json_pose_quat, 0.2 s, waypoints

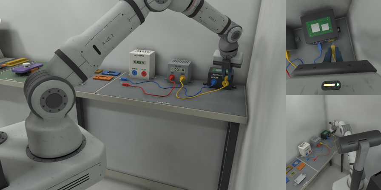R 797 -114 79, 40 14 -91, 32 -95 0, 12. Base. Camera -165 -600 399, 63 67 -38, 73 -68 1
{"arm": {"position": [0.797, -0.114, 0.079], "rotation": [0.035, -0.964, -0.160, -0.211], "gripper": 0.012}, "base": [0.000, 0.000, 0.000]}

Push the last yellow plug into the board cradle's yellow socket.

{"arm": {"position": [0.800, -0.112, 0.070], "rotation": [0.046, -0.954, -0.210, -0.209], "gripper": 0.000}}
